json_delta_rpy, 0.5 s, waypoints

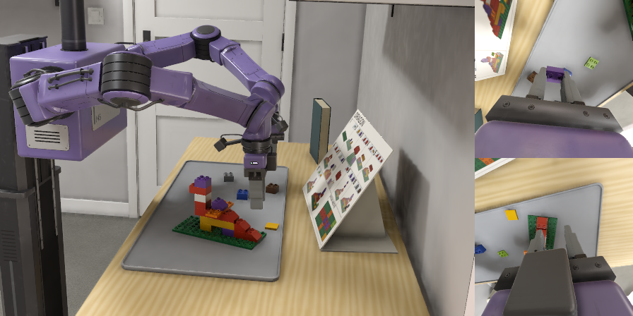R 551 -142 135, 6 0 -100, 1 -100 0, 42. L 534 158 127, 0 0 -100, -91 -41 0, 31. Base. Camera 688 -1427 655, -14 94 -31, 99 15 3

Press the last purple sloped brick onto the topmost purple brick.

{"right": {"position": {"x": 49.4, "y": -27.1, "z": -21.8}, "rotation": {"roll": 0.0, "pitch": 3.8, "yaw": 8.6}}, "left": {"position": {"x": -75.0, "y": -123.2, "z": 55.6}, "rotation": {"roll": 0.3, "pitch": 0.2, "yaw": 24.8}, "grip": 0.22}}
